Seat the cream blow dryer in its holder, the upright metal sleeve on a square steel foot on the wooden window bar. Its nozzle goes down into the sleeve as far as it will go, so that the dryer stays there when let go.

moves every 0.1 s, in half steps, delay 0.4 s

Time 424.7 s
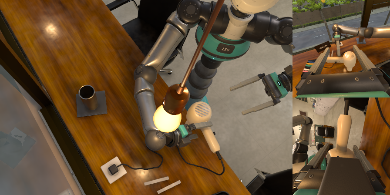C566 R570722314584547527461587472080e512707363 L586680328410532472471504596080e698694358

R517510506
R508506503
R503502500
hold
R500500500500500500460
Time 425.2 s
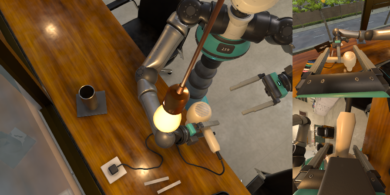C566 R577726317584547527460587472080e513710365 L586680328410532472472504596080e698694358

R500500500500500500460
R500500500500500500460
R500500500500500500460
R500500500500500500460
R500498500500500500460
R500498500500500500490
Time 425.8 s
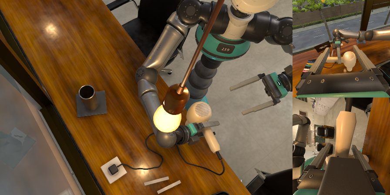C566 R578726317584547527461587472063e513711365 L586680328410532472471504596080e698694358

R500498500500500500490
R500498500500500500490
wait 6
R500496500
hold
R500496500500500500500
hold
R499498501
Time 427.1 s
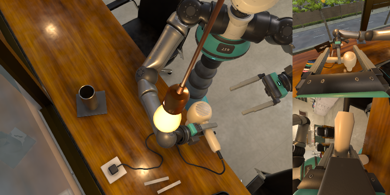C566 R578726317584547527460587472048e513711365 L586680328410532472471504596080e698694358

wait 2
R497484500501502501500
R493472501501504501500
R490468501501512499500
R489472500501520499500
R483470500503526500500
